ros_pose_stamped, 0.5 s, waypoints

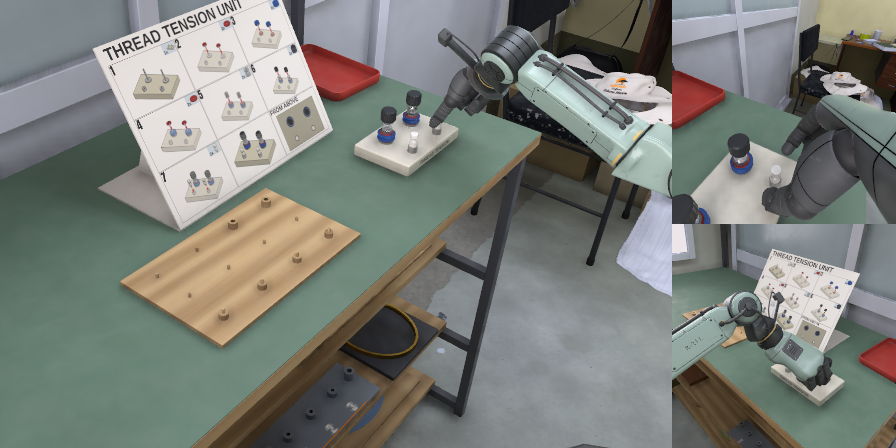R 609 -90 75, 48 9 -87, 19 -98 0, 31, tips 19 21 149, 19 91 150, 8 52 89, -13 49 80. Camera 4 1029 721, 48 -64 -59, -77 -63 6
pose: {position: {x: 0.6091, y: -0.0902, z: 0.0752}, orientation: {x: -0.963, y: -0.090, z: -0.252, w: 0.023}}
gripper: {position: 0.0310}
thumb: {thumb_x: 0.0195, thumb_y: 0.0214, thumb_z: 0.1490}
index: {index_x: 0.0194, index_y: 0.0909, index_z: 0.1497}
middle: {middle_x: 0.0078, middle_y: 0.0522, middle_z: 0.0895}
ring: {ring_x: -0.0134, ring_y: 0.0485, ring_z: 0.0796}

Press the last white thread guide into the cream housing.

pose: {position: {x: 0.5509, y: -0.0752, z: 0.1517}, orientation: {x: -0.962, y: -0.095, z: -0.253, w: 0.024}}
thumb: {thumb_x: 0.0189, thumb_y: 0.0213, thumb_z: 0.1490}
index: {index_x: 0.0192, index_y: 0.0907, index_z: 0.1504}
middle: {middle_x: 0.0075, middle_y: 0.0524, middle_z: 0.0894}
ring: {ring_x: -0.0135, ring_y: 0.0489, ring_z: 0.0796}
